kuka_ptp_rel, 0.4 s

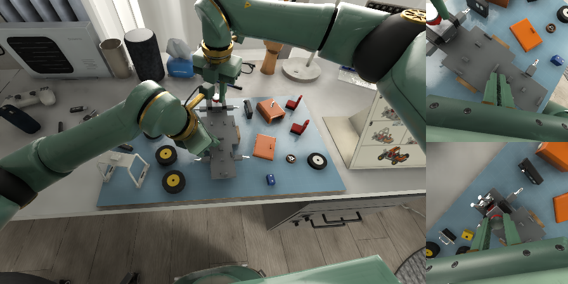R joints 106 18 -91 76 -125 108 58, 606 -86 99, 0 0 -100, -58 -82 0, 24. L joints 73 20 -69 113 -150 90 -14, 477 -57 63, 18 -52 -84, -94 -33 0, 4. Torso joints 180. Base. Head -9 56. Camera 211 -11 459, 55 -9 -83, -16 -99 0

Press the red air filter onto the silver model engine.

R: PTP_REL {A1 -0.36, A2 0.01, A3 -0.07, A4 -0.20, A5 -0.10, A6 -0.36, A7 -0.03}
R: GRIP(13.8)
L: GRIP(6.9)
